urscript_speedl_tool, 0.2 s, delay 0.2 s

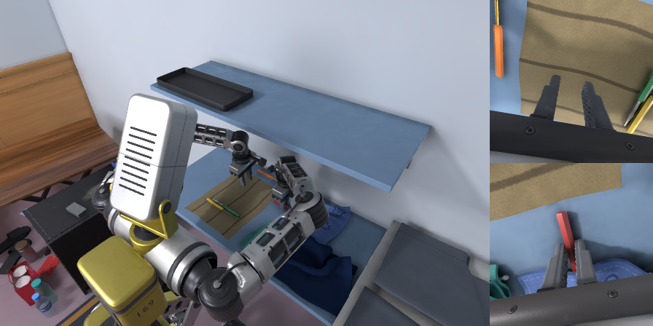R 132 860 798, 0 100 1, 64 -1 77, 12. L -15 802 884, 9 99 10, -65 14 -75, 30. Base. Camera 873, -2 63 78, 100 3 0

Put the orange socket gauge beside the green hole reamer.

speedl(in_tool([0.000, 0.000, 0.000, 0.00, 0.00, 0.00]), a=5) # right
rq_move(255) # right
speedl(in_tool([0.008, -0.157, 0.067, 0.22, 0.00, -0.02]), a=5) # left
rq_move(186) # left
set_base([0.000, 0.000, 0.00])
